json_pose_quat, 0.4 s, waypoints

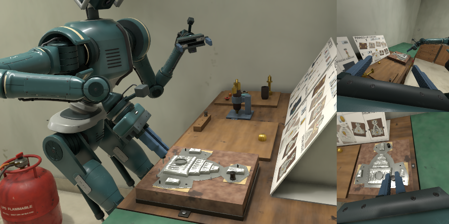R 448 -408 116, 66 13 -74, 19 -98 0, 12. L 338 229 278, 49 -87 -7, -87 -48 -12, 110. Base. Camera 757 -1074 448, -38 87 -31, 93 37 -7
{"right": {"position": [0.448, -0.408, 0.116], "rotation": [0.037, -0.927, -0.090, -0.361], "gripper": 0.012}, "left": {"position": [0.338, 0.229, 0.278], "rotation": [0.307, 0.608, -0.406, 0.609], "gripper": 0.110}, "base": [0.000, 0.000, 0.000]}

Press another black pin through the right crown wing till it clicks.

{"right": {"position": [0.464, -0.432, 0.102], "rotation": [0.036, -0.928, -0.086, -0.361], "gripper": 0.000}}
